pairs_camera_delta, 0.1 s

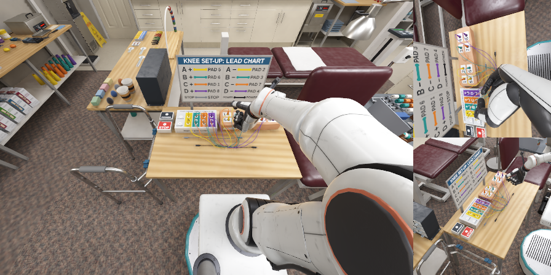R 141 -140 747, -54 -37 76, 52 56 64, 2, tips 25 49 155, 25 84 157, 9 62 105, -14 57 93, -30 55 84. Base. Head 0 54. Camera 858, 0 -58 -81

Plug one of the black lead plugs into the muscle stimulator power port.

position x=-13 y=+6 z=+4 rotation rx=+1.7 ry=+0.5 rz=-6.6 grip=-1 thumb thumb_x=+0 thumb_y=+0 thumb_z=+0 index index_x=+0 index_y=+0 index_z=+0 middle middle_x=+0 middle_y=+0 middle_z=+0 ring ring_x=+0 ring_y=+0 ring_z=+0 little little_x=+0 little_y=+0 little_z=-1 | base forward=+0 left=+0 turn_left=+0.0
